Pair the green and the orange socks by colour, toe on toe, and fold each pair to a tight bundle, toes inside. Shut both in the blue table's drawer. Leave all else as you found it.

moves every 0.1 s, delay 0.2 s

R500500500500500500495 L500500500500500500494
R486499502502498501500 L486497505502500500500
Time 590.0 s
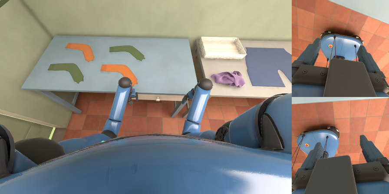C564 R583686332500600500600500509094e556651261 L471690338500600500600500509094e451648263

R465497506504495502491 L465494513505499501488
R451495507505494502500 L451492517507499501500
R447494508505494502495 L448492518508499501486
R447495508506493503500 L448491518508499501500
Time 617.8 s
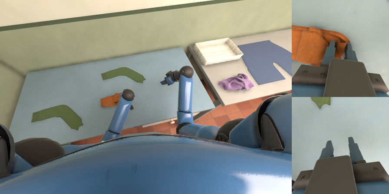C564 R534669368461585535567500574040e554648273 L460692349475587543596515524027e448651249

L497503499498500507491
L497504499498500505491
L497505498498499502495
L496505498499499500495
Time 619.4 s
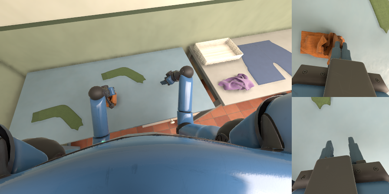C564 R534669368461585535567500574040e554648273 L433670342511584552593473523005e446651241

L470527493504500482500
L480530495504500483500
L488529497504499486512
L494518498502499492500
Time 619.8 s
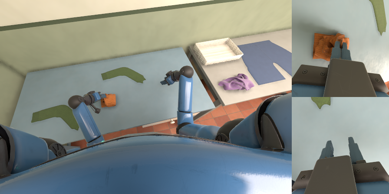C564 R534669368461585535567500574040e554648273 L423680340531576557584450521005e447651241

L497505499500500497530
L496499499500500500500
L496499499
L497499499
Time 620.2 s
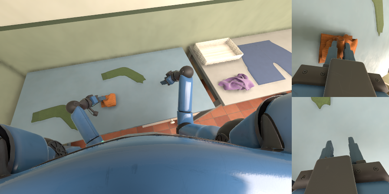C564 R534669368461585535567500574040e554648273 L420684339536572559580443521035e446651241

hold
hold
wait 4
R497500501 L499497498
R483503509500498500500 L494482491
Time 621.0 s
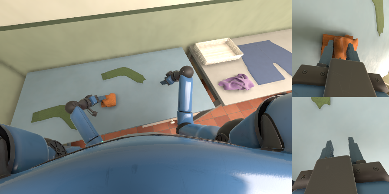C564 R534669368461585535567500574040e554648273 L419684339536573559580444521035e446651241

R468506518500497500500 L489468488500500501500
R461507522500497500500 L490474506499499505500
R460507522500497500500 L493487528497497510500
R461507522500496500500 L495497542496497512500
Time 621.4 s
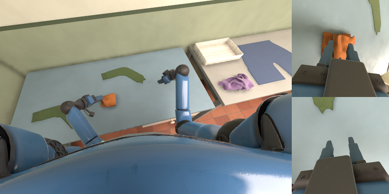C564 R524671373460585534565500576040e551647280 L416675336534573559581445521035e445651243

R461507522500496500500 L497502547497497513503
R461507522500496500500 L498503548497497513500
R461507521501497500500 L498503547497497513500
R461507521501497500500 L498503547498496513500
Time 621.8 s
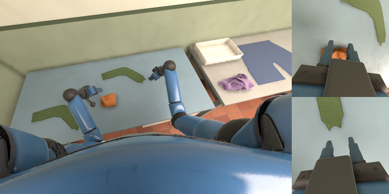C564 R507674383459586531560500580040e545642290 L414675355518581556588462527035e439650256

R464506520500497501500 L498503547498496513500
R478503513500498501500 L497502547497497513500
L498502548497497513500
L498502547497496513500
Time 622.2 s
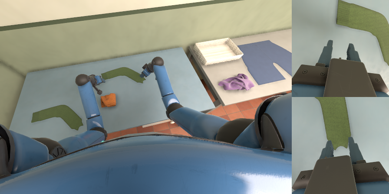C564 R491677392457586529556500583040e539637299 L413676378496585552593484534038e437645273

L499502543497497512503
L499501526499498507500
L499500508
hold
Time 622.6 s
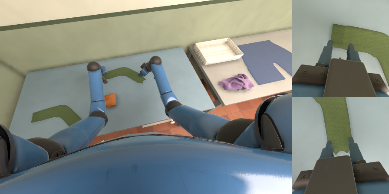C564 R490677392457585529556500583040e539637299 L413677396481586548593499538038e437637289

R499499499
hold
hold
hold
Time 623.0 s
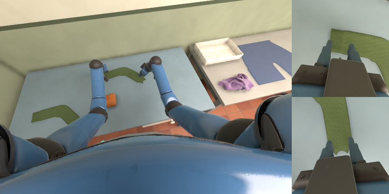C564 R490677392457585529556500583040e539637299 L413677396480585549592499538041e438637290

R490519505 L495520509
R480537509 L491538518
R482538508 L492538516
R489529505501500500490 L495529510500500500489
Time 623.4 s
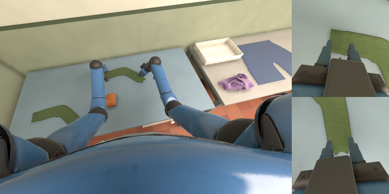C564 R486685394457585529556500583040e536635302 L411685400480585548592500538041e436635294

R495515502501500500500 L500516505
R499503500500500500480 L504504501500500500479
R499502499 L505504500
R499503501500500500490 L504504501500500500490
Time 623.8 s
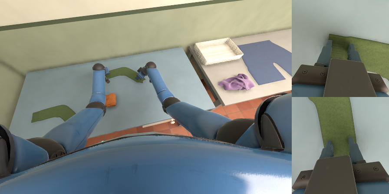C564 R483693396456585529556500583030e535633304 L410692404480585549592500538027e436632297

R498503502500500499490 L504504502500500500490
R499502501500500499490 L504504502499500500491
R499502501500500500490 L504504502499500500495
R499502501 L505504501
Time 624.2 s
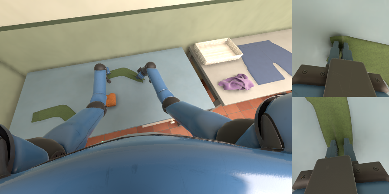C564 R483693396457585530556499583020e535633304 L412692404480585549592500538007e436632298

R499502501499500500494
R499502500499500500495
R499502500500500500495
R500502500500500500495
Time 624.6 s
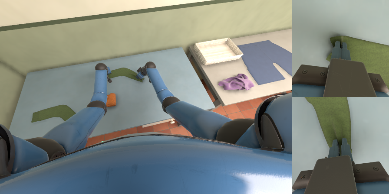C564 R482693396457585529556500583010e534632305 L413692405479585549592500538004e437632298

hold
hold
hold
hold
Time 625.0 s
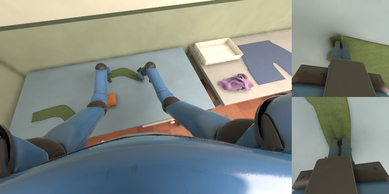C564 R483693396456585530556500583010e535632304 L413692405479585549592500538004e437632298

hold
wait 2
R499482500 L501483500
R499461500 L501463500
R500451500 L500451500
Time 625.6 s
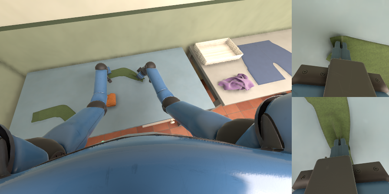C564 R483692396457585529556500583003e535633304 L413692404480585548592500538004e437632297

R500451499 L500450499
R500451500 L500450499
R500454500 L500454500
R500472500 L500473501
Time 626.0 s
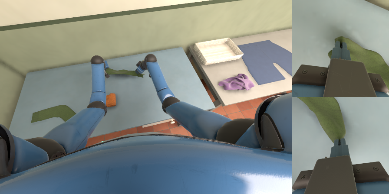C564 R482671396457585529556500583003e534632304 L413671404480585549592500538004e437632298

hold
L500499500
hold
R500499500
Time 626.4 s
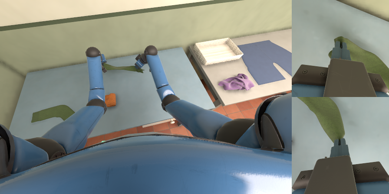C564 R482661396457585529556500583003e534631305 L413661404480585548592500538004e437630299

hold
hold
hold
hold
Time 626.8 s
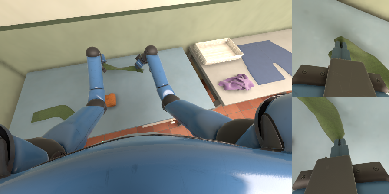C564 R482661396457585529556500583003e534631306 L413661404480585548592500538004e437630299

hold
B499502501
B497508502
B494515504
